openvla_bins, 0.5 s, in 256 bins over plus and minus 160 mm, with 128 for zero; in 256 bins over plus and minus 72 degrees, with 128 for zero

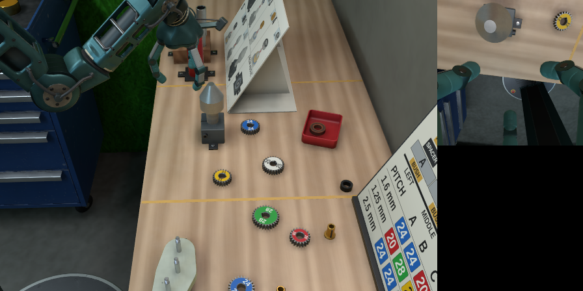R -80 -162 1107, 3 73 68, -36 65 -67, 80, tips 0 -48 152, 42 24 152, -41 24 152. Base. Camera 858, -3 -73 -68

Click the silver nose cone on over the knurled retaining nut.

done
